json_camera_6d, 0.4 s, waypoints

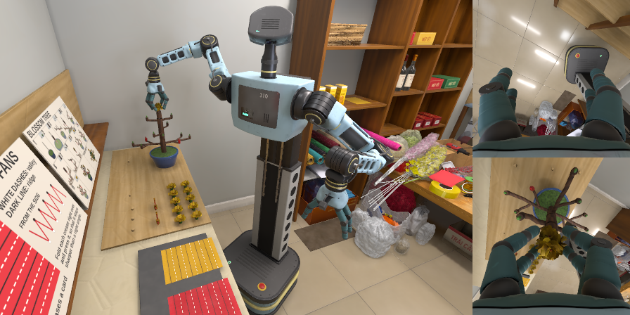R -427 -275 1332, -2 89 46, 69 -33 65, 32, tips 19 -24 131, 19 24 131, -19 25 131, -19 -25 131. L 285 203 772, -2 88 47, -76 -32 57, 112, tips 19 66 131, 19 -66 131, -19 -66 131, -19 66 131. Base. Camera 751, 2 -88 -47
{"right": {"position": [-0.427, -0.275, 1.332], "rotation": [-0.728, -0.328, 0.602, 0.685, -0.329, 0.650], "gripper": 0.032, "thumb": [0.019, -0.024, 0.131], "index": [0.019, 0.024, 0.131], "middle": [-0.019, 0.025, 0.131], "ring": [-0.019, -0.025, 0.131]}, "left": {"position": [0.285, 0.203, 0.772], "rotation": [-0.652, 0.346, -0.675, -0.758, -0.319, 0.569], "gripper": 0.112, "thumb": [0.019, 0.066, 0.131], "index": [0.019, -0.066, 0.131], "middle": [-0.019, -0.066, 0.131], "ring": [-0.019, 0.066, 0.131]}, "base": [0.000, 0.000, 0.000]}

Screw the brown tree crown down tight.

{"right": {"position": [-0.427, -0.275, 1.332], "rotation": [-0.965, 0.104, -0.240, -0.261, -0.455, 0.852], "gripper": 0.037, "thumb": [0.018, -0.027, 0.131], "index": [0.019, 0.027, 0.131], "middle": [-0.019, 0.027, 0.131], "ring": [-0.019, -0.027, 0.131]}, "left": {"position": [0.285, 0.203, 0.772], "rotation": [-0.652, 0.346, -0.674, -0.758, -0.319, 0.569], "gripper": 0.112, "thumb": [0.019, 0.066, 0.131], "index": [0.019, -0.066, 0.131], "middle": [-0.019, -0.066, 0.131], "ring": [-0.019, 0.066, 0.131]}, "base": [0.000, 0.000, 0.000]}
